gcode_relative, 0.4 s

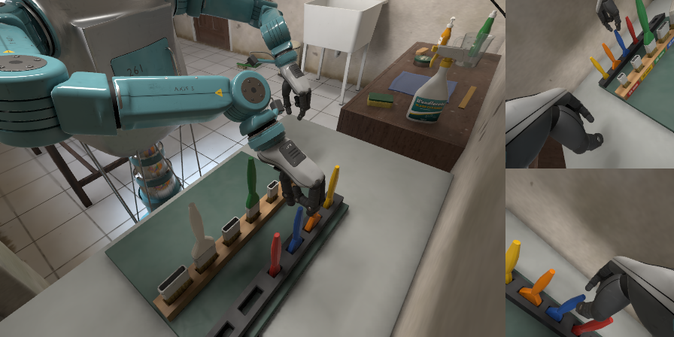R 638 -176 176, 8 -2 -100, 96 -26 8, 14, tips 15 26 124, 15 67 126, 7 43 74. L 500 166 158, 0 0 -100, -92 38 0, 14, tips 15 -26 124, 15 -68 125, 6 -43 74. Base. Camera 714 -502 562, -35 66 -67, 89 45 -3

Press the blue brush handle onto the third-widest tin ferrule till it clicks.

T1 G91 G1 X0.4 Y-0.2 Z-24.7 A0.0 B0.0 C0.0 S6.2
T1 M100 (thumb) -0.2 6.1 0.0
T1 M100 (index) 0.1 -5.3 0.0
T2 G91 G1 X0.0 Y0.0 Z0.0 A0.0 B0.0 C0.0 S14.3
